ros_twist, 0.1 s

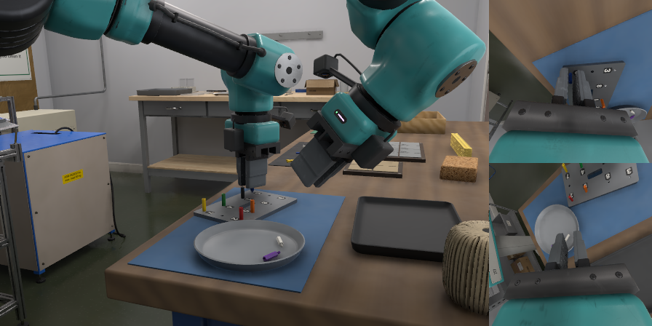R 709 -92 95, -13 67 -73, 97 -6 -23, 14. L 827 92 31, 0 1 -100, -28 -96 -1, 13. Camera 249 -349 224, 77 60 -22, 62 -79 -2

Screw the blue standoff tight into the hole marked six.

right_twist: {linear: {x: 0.000, y: 0.000, z: 0.000}, angular: {x: 0.00, y: 0.00, z: 0.00}}
right_gripper: {position: 0.013}
left_twist: {linear: {x: 0.000, y: 0.000, z: 0.000}, angular: {x: 0.01, y: 0.01, z: 1.99}}
left_gripper: {position: 0.013}
